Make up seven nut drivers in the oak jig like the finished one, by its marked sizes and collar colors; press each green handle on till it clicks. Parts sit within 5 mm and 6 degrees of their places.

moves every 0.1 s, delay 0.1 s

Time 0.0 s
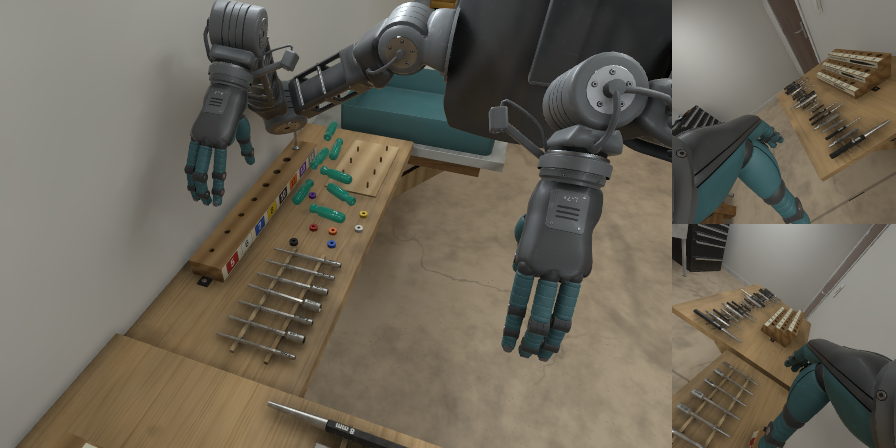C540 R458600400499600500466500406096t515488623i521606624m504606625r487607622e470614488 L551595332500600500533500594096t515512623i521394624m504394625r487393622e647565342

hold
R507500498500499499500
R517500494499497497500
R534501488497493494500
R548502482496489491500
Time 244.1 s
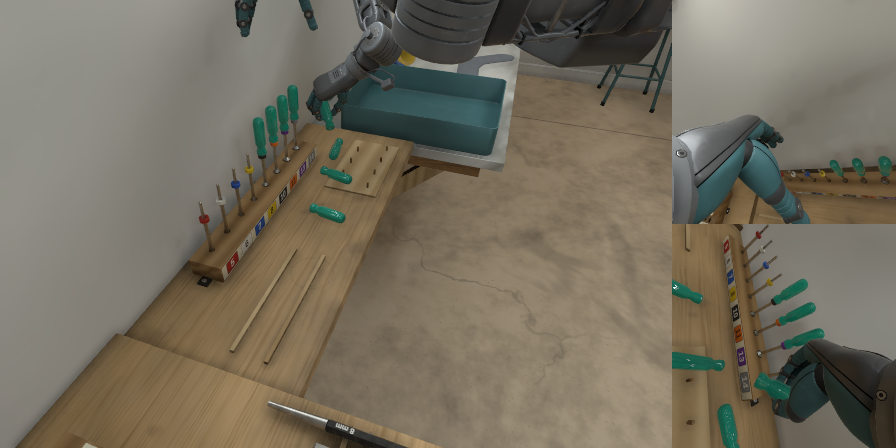C540 R491626507478584549408499461020t515530624i524565626m506565625r490542556e512546571 L474560457500600500599500515096t515512623i521394624m504394625r487393622e528530376

R482480443523474515500e473491431
R480483445522474517500e480488435
R478484446520475519500e486486440
R474485447518476519500e492486445
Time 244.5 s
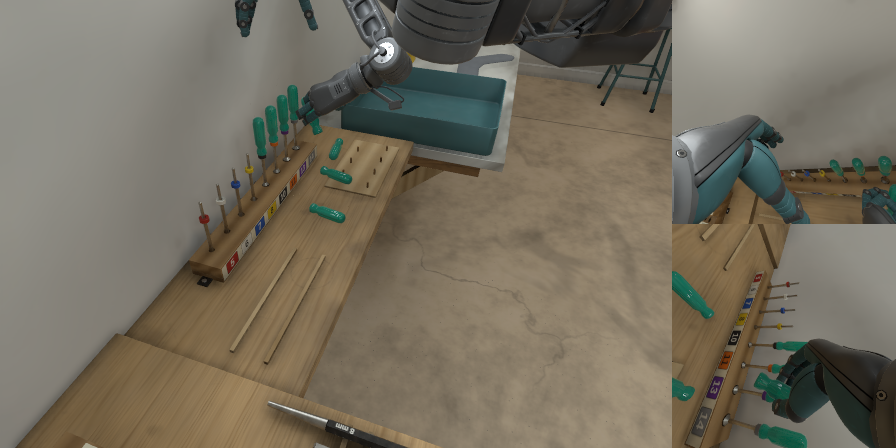C540 R484618487448562559424499435020t515530624i524565626m506565625r490542556e505543551 L474560457500600500599500515096t515512623i521394624m504394625r487393622e528530376

R469487448515477520500e497498461
R463489450513477520500e501514480
R457495458510479519500e504530499
R453500468508482517500e504526504
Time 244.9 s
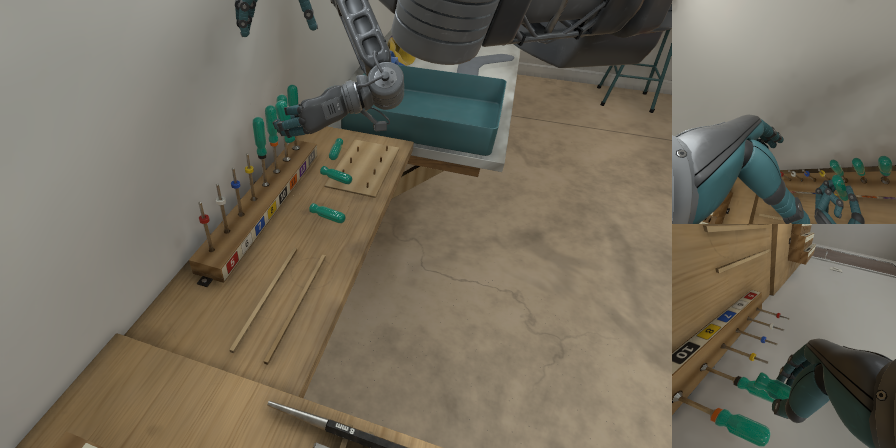C540 R468610464416526547452500412020t515530624i524565626m506565625r490542556e503545534 L474559457500600500599500515096t515512623i521394624m504394625r487393622e528530376

R457505485505488512500t501516495r500501500e503516505
R469506496502493506500
R483505502
hold
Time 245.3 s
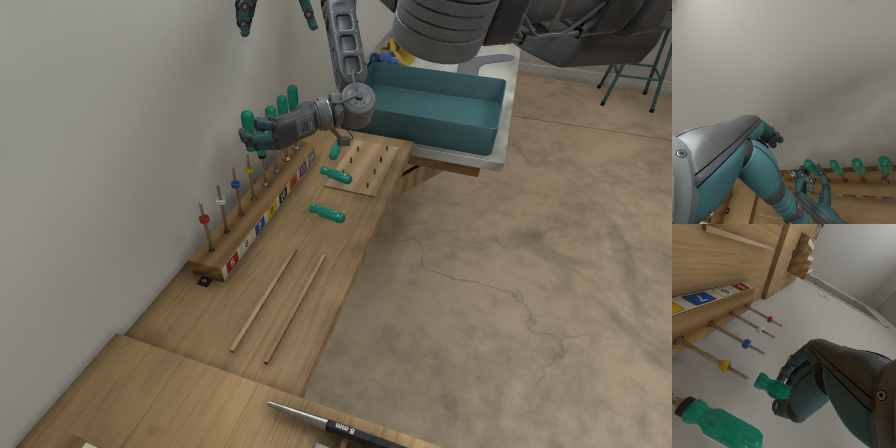C540 R454610457407511535464500407020t515530624i524565626m506565625r490543556e504549535 L474559457500600500599500515096t515512623i521394624m504394625r487393622e528530376

hold
hold
R500503502
R500505502
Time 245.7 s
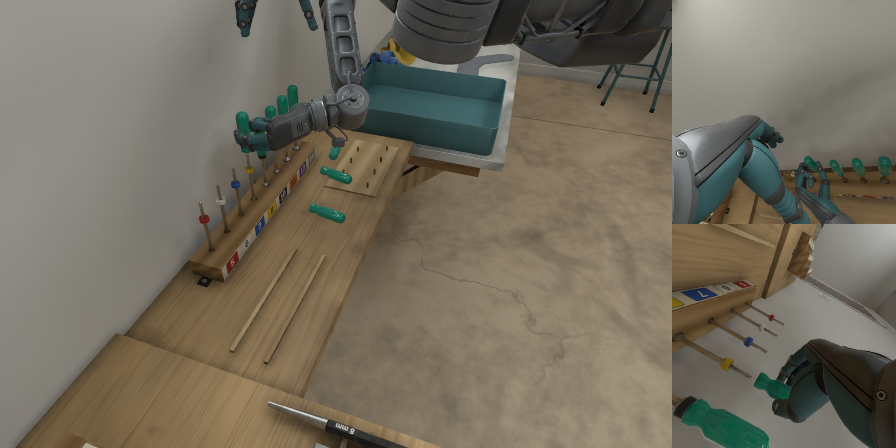C540 R452611457407511535465499406020t515530624i524565626m506565625r490543556e504550535 L474560457500600500599500514096t515512623i521394624m504394625r487393622e528530376

R500507502
R500506501
R500507500
R500507500e502508502
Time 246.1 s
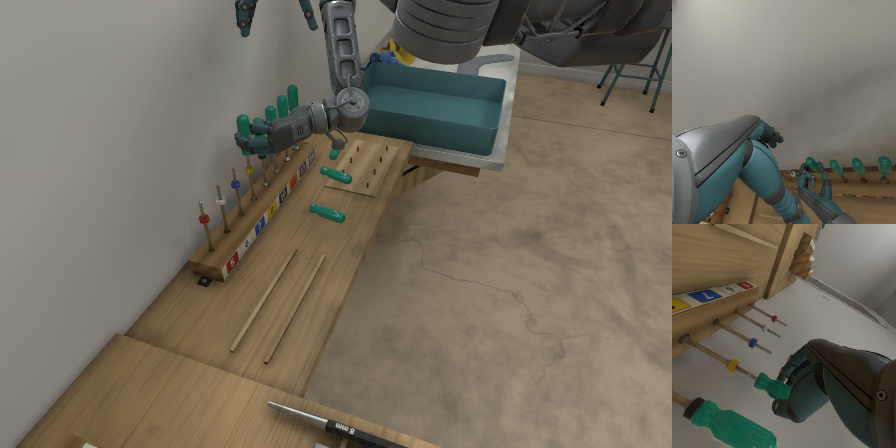C540 R452613458407511535465499406020t515530624i524565626m506565625r490543556e504551535 L474560457500600500599500515096t515512623i521394624m504394625r487393622e528530376

R500505500e502509502
hold
hold
hold
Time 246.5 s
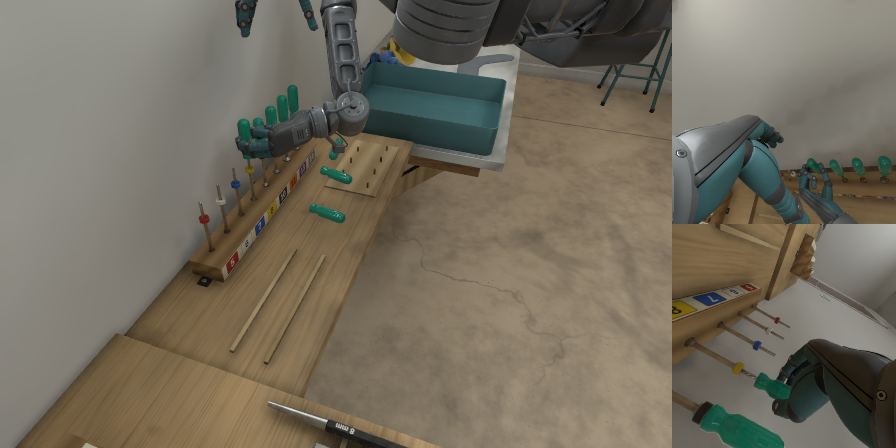C540 R452615458407511535465499406020t515530624i524565626m506565625r490543556e505554536 L474560457500600500599500514096t515512623i521394624m504394625r487393622e528530376

hold
R500504500t502526491i498486495m499487494
R499508500t504537482i497479492m499481490
R500513500t504538482
R500515500500500499500t505538482m499481491e504513500
